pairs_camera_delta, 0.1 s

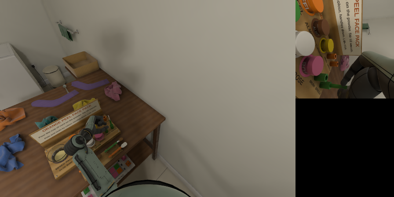R -270 171 825, 58 12 81, -59 -63 51, 0, tips 20 42 147, 22 69 149, 8 52 87, -13 48 77. Base. Head 0 44. Camera 814, 0 -72 -70

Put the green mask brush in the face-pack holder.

position x=+9 y=+11 z=-5 rotation rx=-6.0 ry=-5.2 rz=+4.7 grip=+9 thumb thumb_x=-1 thumb_y=-6 thumb_z=+2 index index_x=-2 index_y=+7 index_z=+2 middle middle_x=+0 middle_y=+0 middle_z=+3 ring ring_x=+0 ring_y=+0 ring_z=+3 | base forward=+0 left=+0 turn_left=+0.0
